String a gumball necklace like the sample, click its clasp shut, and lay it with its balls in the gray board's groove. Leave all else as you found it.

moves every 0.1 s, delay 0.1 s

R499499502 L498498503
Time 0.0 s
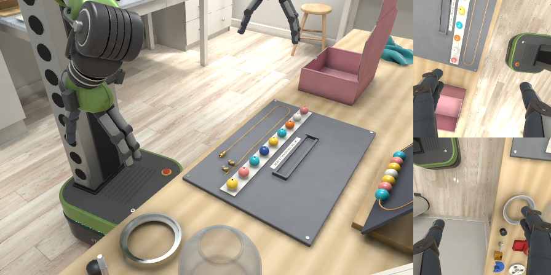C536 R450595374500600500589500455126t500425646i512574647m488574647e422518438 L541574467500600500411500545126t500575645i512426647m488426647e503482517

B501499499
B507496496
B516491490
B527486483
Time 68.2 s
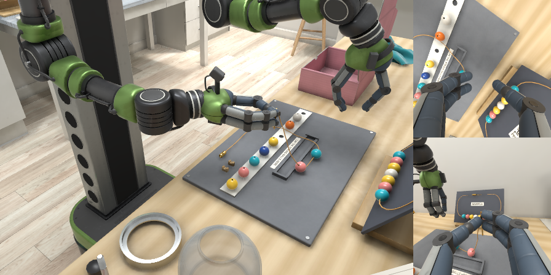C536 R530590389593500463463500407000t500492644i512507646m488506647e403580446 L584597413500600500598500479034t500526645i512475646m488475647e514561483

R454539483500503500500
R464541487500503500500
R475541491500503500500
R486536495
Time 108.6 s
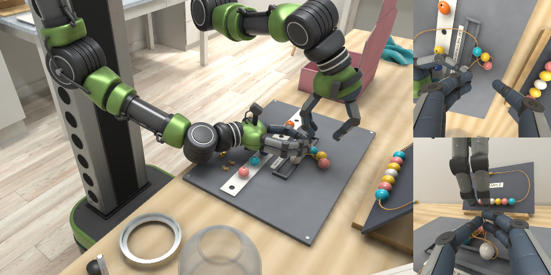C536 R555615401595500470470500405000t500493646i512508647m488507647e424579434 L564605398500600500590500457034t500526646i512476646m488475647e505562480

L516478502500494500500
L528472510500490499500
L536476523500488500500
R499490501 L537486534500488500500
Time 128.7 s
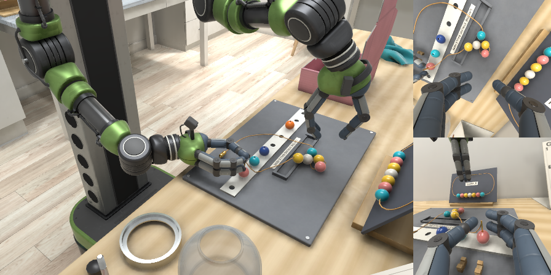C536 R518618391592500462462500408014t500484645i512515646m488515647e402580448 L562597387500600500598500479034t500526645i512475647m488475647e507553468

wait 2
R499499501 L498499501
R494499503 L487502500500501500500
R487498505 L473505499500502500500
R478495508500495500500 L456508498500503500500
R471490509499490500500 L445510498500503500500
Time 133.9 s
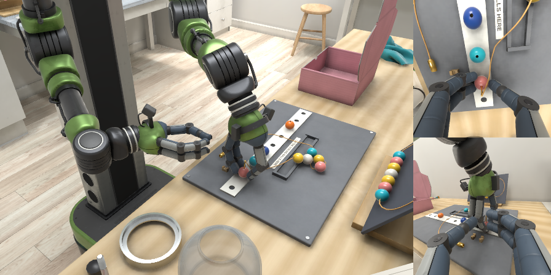C536 R498610396599500483483500401015t500483646i512515646m488515647e400578458 L521625390500600500565500424018t500519646i512484647m488484647e488571487

Lt500497498i500503498m500503498
Li500504498
R499499501 Lt500495499i500505499m500504499
Li500504499
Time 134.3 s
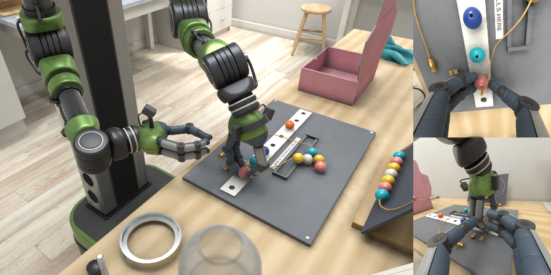C536 R498610396599500483483500401015t500483646i512515646m488515647e400578458 L521625390500600500565500424017t500518645i512485646m488484646e488571487

hold
hold
hold
L500490501
L500480501
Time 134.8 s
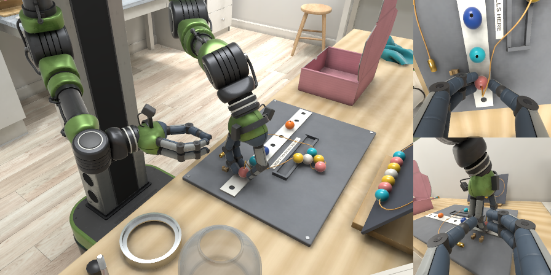C536 R498610396599500483483500401015t500483646i512515646m488515647e400578458 L521625390500600500565500424016t500518645i512485647m488484647e488571487

L500463501
L501450501
L507441504
R502499502 L515440509
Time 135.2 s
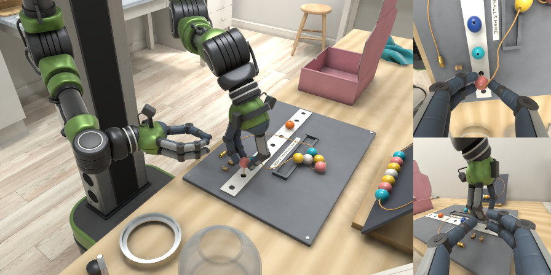C536 R498610396599500483483500401015t500483646i512515646m488515647e400578458 L521616390500600500565500424016t500518645i512485647m488484647e488570487

R513499507 L531453517501495501500
R527499514 L546469525501490501500
R543500521 L557484530501485500500
R554500526 L562491532500482500500
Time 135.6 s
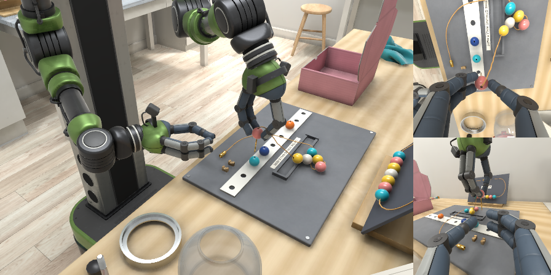C536 R501610398599500483483500401015t500483646i512515646m488515647e399578457 L529599394500600500569500427016t500518645i512485647m488484647e492569485

R560500528500502500500 L563494533500481500500
R562498528500504500500 L562495532500481500500
R563499527500506500500 L555496529500483499500
R564498525500507500500 L546497525500485499500
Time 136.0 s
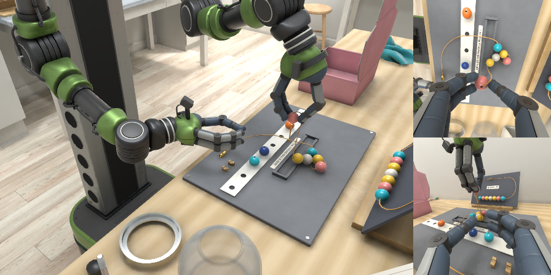C536 R520610406598500481481500402015t500483646i512515646m488515647e399579450 L550597404499600500582501443016t500518645i512485647m488484647e499568487

R564498523500507500500 L535497519500489499500
R562498520500506500500 L525498513500492500500
R554498517500505500500 L514498508
R542498513500504501500
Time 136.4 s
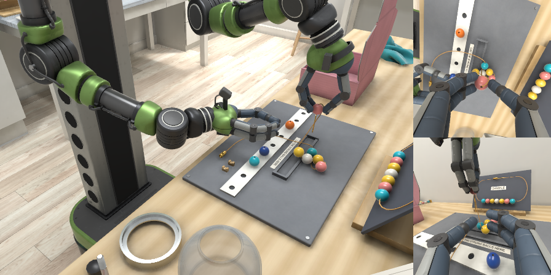C536 R541610413596500474474500404015t500483646i512515646m488515647e407580441 L564596411500600500589500455016t500518645i512485647m488484647e503567488

R526498509 L500499502500499499500
hold
hold
hold
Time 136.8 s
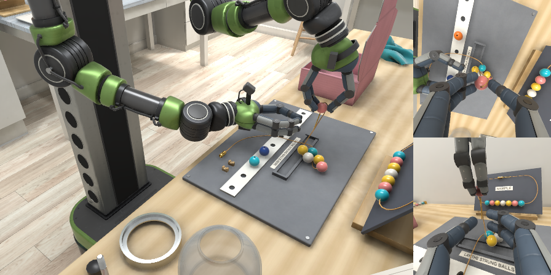C536 R552609416595500470470500405015t500483646i512515646m488515647e416580439 L565596412500600500590500457016t500518645i512485647m488484647e504567488

hold
hold
hold
hold
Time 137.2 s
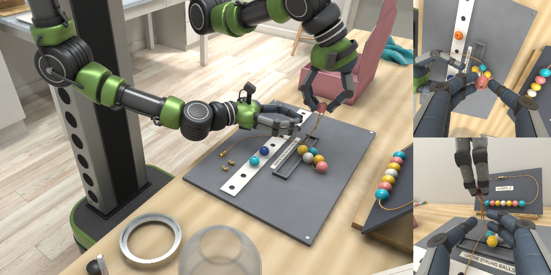C536 R553609416595501470470500405015t500483646i512515646m488515647e416580439 L565596412500600500590500457016t500518645i512485647m488484647e504567488

L499499500
hold
hold
hold
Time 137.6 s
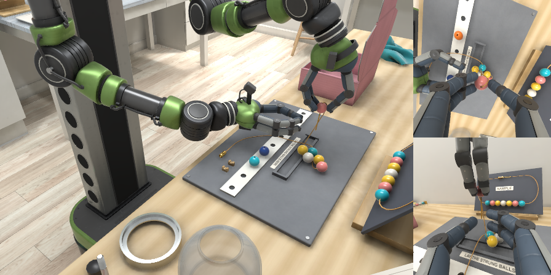C536 R553609416595500470470500405015t500483646i512515646m488515647e416580439 L565596412500600500590500457016t500518645i512485647m488484647e504567488

hold
L499499502496500500500
L499499502491500499500
L499499503487500498500
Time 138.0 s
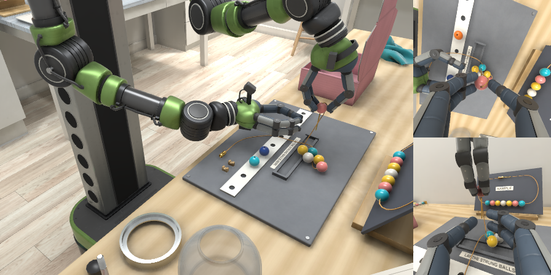C536 R553609416595501470470500405015t500483646i512515646m488515647e416580439 L565596411500600499590500457016t500518645i512485647m488484647e504567488

L499499504486500498500
L499499503490500498500
L500500502494500499500
hold
